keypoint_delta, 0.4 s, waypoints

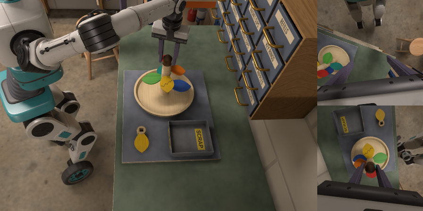R 73 724 728, 0 100 0, -97 0 26, 44. L -151 659 981, 0 100 0, -54 0 84, 128. Camera 1762, 4 82 57, 100 -5 0

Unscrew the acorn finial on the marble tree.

R500500500482501523519501476 L500500500
